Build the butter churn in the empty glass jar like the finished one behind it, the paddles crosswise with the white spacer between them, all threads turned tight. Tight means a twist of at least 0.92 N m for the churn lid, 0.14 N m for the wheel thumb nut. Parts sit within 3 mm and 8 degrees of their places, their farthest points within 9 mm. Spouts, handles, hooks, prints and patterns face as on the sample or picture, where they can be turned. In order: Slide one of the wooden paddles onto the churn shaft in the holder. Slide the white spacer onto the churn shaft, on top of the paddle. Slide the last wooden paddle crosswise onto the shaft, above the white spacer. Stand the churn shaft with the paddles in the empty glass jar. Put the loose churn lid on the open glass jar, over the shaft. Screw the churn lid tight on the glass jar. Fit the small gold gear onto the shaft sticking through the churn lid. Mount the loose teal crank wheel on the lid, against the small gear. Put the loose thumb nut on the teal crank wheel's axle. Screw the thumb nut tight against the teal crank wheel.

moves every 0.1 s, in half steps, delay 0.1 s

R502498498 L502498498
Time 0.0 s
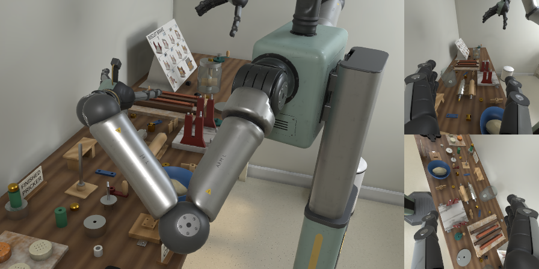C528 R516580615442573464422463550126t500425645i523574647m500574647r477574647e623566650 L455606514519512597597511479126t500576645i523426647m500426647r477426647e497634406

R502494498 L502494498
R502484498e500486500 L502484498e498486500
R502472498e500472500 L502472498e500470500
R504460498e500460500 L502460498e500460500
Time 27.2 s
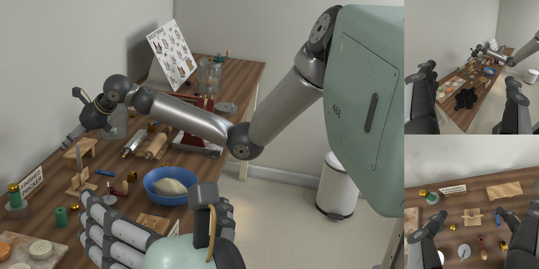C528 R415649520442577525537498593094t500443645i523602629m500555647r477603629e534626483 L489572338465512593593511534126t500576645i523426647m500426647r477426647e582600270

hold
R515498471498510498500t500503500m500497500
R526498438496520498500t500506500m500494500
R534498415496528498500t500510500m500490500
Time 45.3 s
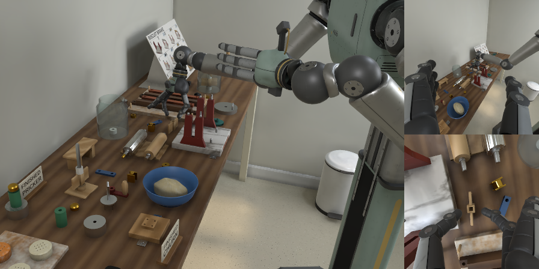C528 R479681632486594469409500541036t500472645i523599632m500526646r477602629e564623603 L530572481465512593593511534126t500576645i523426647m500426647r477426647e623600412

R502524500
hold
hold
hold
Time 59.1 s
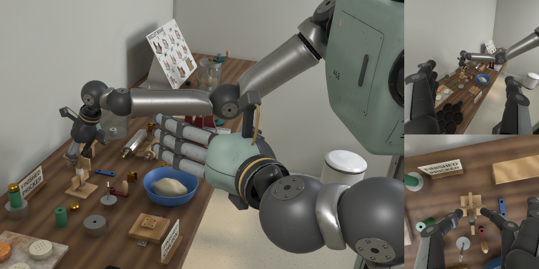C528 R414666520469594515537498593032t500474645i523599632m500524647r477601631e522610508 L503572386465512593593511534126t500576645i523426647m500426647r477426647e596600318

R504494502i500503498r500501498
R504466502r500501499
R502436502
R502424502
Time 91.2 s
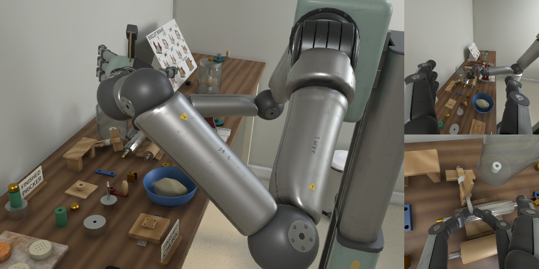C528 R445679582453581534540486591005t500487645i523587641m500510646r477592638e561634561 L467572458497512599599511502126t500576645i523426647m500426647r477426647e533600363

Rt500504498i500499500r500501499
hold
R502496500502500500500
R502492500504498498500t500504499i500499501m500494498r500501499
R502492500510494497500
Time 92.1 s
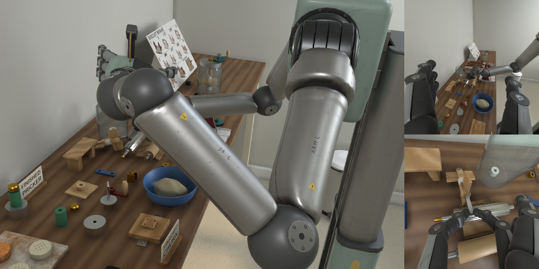C528 R444678581453578540535475590004t500488645i523585641m500509646r477590640e559632566 L467572458497512599599511502126t500576645i523426647m500426647r477426647e533600363

R504504500i500502499r500503498
Ri500503498m500496499r500502498
Ri500503498r500502498
R502498502i500503498r500502498
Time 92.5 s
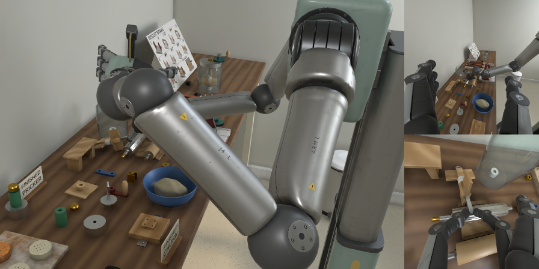C528 R445679581453578542533471590004t500488645i523586641m500510646r477593637e559632567 L467572458497512599599511502126t500576645i523426647m500426647r477426647e533600363

Ri500503498r500504497
Rm500495498
Rt500502499
Rm500496498
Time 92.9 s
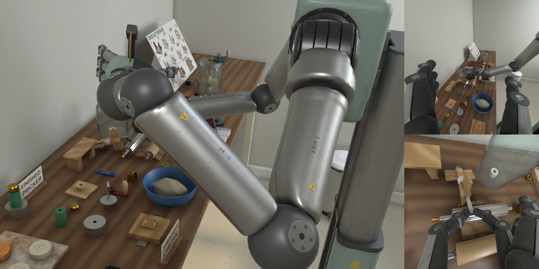C528 R445679581453578542534471590004t500488645i523590639m500510646r477592638e559632567 L467572458497512599599511502126t500576645i523426647m500426647r477426647e533600363

R500500500t500501499m500498499r500501499
R498502502498498500500t500501500i500499500m500501500r500499501
R494502503492496499500t500499500
R494502503484494497500m500501500
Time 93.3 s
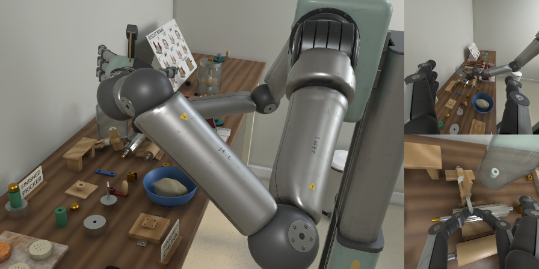C528 R444679581453578542533472590005t500487645i523590638m500510646r477592638e558632567 L467572458497512599599511502126t500576645i523426647m500426647r477426647e533600363

R493500505480492496500t500498500m500501500
R495500506478490496500t500498500m500502500
R497498506478490496500t500498500
R500498504480490496500t500499500i500502499m500502500r500501499
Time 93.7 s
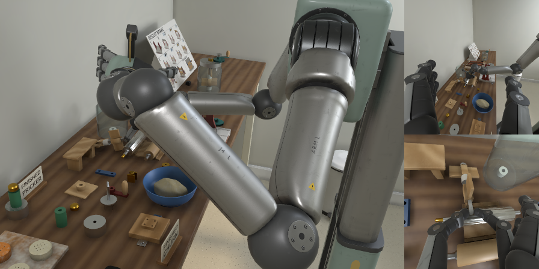C528 R442680582453583530528482594008t500486645i523589638m500512646r477592638e559633559 L467572458497512599599511502126t500576645i523426647m500426647r477426647e533600363

R500500504482492496500i500507496r500505496
R502500504486494497500i500509495r500507494
Ri500509494r500508493
R502496502498498500500i500506495r500506495
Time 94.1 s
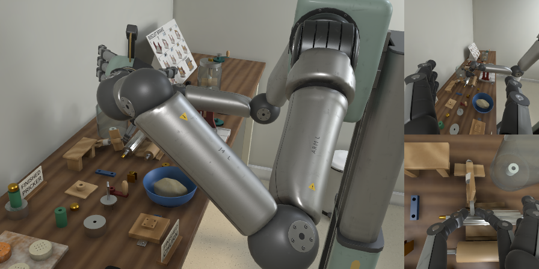C528 R442680582455588513521496598011t500485645i523595635m500514647r477595636e556633551 L467572458497512599599511502126t500576645i523426647m500426647r477426647e533600363

Ri500503497r500505496
hold
Rt500499500i500502498
hold
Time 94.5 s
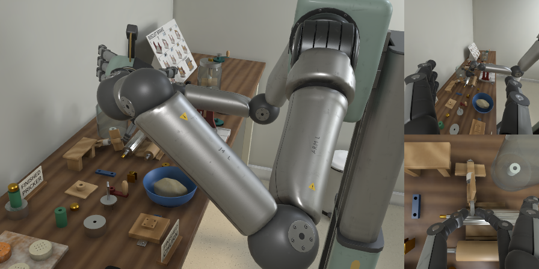C528 R442680582455588512520497598011t500485645i523597634m500514647r477602629e555633550 L467572458497512599599511502126t500576645i523426647m500426647r477426647e533600363

hold
R500502502502500498500
R498504502504500498500
R500504502504500496500
R500504502504500496500
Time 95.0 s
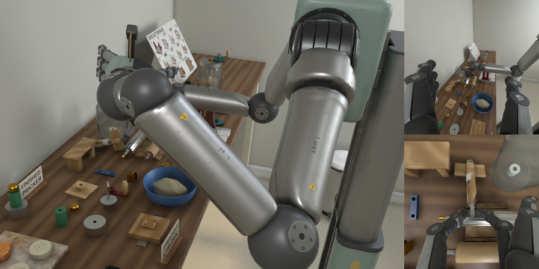C528 R441681582456589513520495598012t500484645i523596635m500514647r477602629e555633552 L467572458497512599599511502126t500576645i523426647m500426647r477426647e533600363

R500504502504500498500
hold
hold
R502498502500500500500
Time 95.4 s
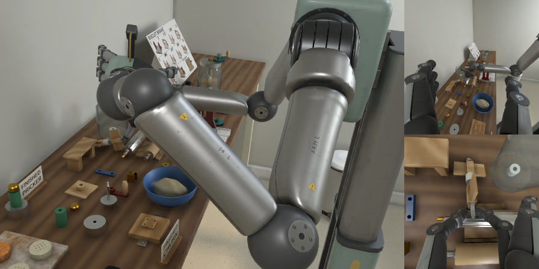C528 R441682582457589516520492598012t500484645i523596635m500514647r477602629e554632554 L467572458497512599599511502126t500576645i523426647m500426647r477426647e533600363

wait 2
Rt500501500i500507494
Rt500504500m500496500
Rt500504499i500506495m500494498
Rt500501500i500504496m500499500
Rt500502500m500498500
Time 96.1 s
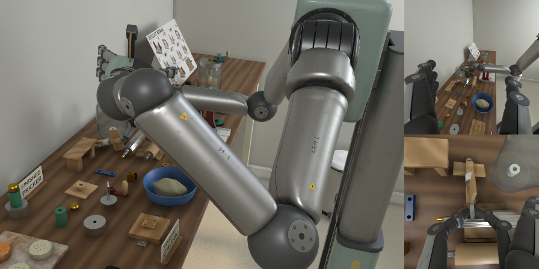C528 R441682582458589516520492598007t500486645i523600632m500511646r477602629e554632554 L467572458497512599599511502126t500576645i523426647m500426647r477426647e533600363

Rt500506498i500501499m500492497r500498501
Rt500511496i500498502m500484493r500495504
Rt500512495i500495504m500481491r500494505
Rt500510495i500494505m500485493r500494505
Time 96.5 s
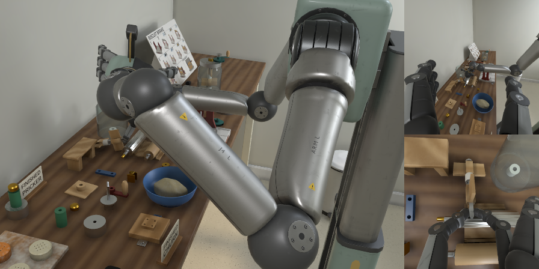C528 R441682582458589516520492598004t500488645i523599633m500509646r477600631e554632554 L467572458497512599599511502126t500576645i523426647m500426647r477426647e533600363

Rt500509496i500493505m500487494r500494505
Rt500508497i500494504m500488495r500493505
Rm500489495r500493504
Rt500507497i500495503m500489496r500493504
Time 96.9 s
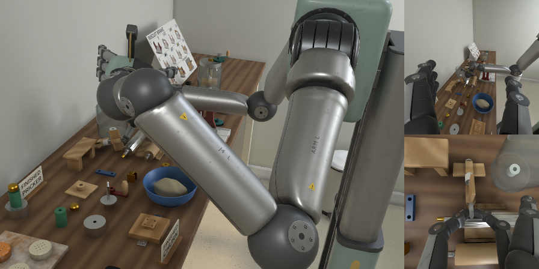C528 R441682582458589516520492598003t500488644i523591638m500509646r477593637e554632554 L467572458497512599599511502126t500576645i523426647m500426647r477426647e533600363

Ri500495503m500490496r500493504
Rt500507497i500494503m500491496r500493504
Rt500506497m500491496r500493504
Rt500506498i500496502r500493503
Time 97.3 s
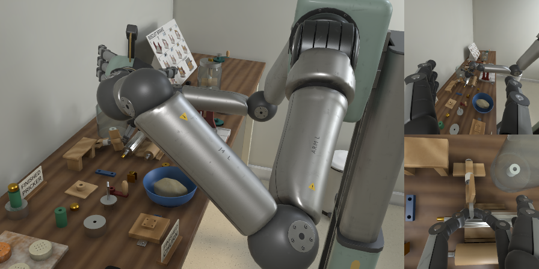C528 R441682582458589516520492598003t500488644i523587641m500509646r477586641e554632554 L467572458497512599599511502126t500576645i523426647m500426647r477426647e533600363

Ri500496502m500492497r500495502
R500492502i500495502
R498486502
R496476502500500502500t500505498
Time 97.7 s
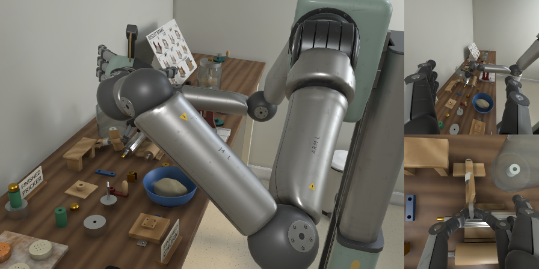C528 R441682582458589516520492598004t500488645i523581644m500509646r477578645e554632554 L467572458497512599599511502126t500576645i523426647m500426647r477426647e533600363

R494470503498500504500m500493497r500501500
R494464503498502504500t500504498i500502499m500494497r500502499
R496458504497502506500i500504498m500494498r500504499
R498458504i500505498r500504498
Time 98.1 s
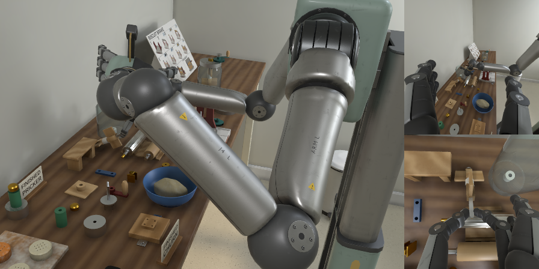C528 R439676583456589515520493598004t500488645i523578645m500510646r477579645e552632554 L467572458497512599599511502126t500576645i523426647m500426647r477426647e533600363

R498458502498500504500m500493497
R496458502497502506500t500505498i500501499m500492497r500500499
R494458503497502506500i500499500r500499500
R491460505497502506500
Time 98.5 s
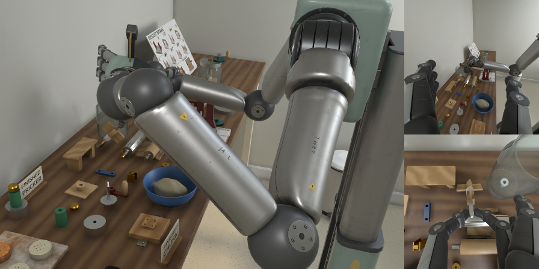C528 R438666583453587514521496598004t500488644i523583643m500510646r477582643e551631553 L467572458497512599599511502126t500576645i523426647m500426647r477426647e533600363

R491462505
R489462505500500504500
R491464505499500506500
R494468503498502504500
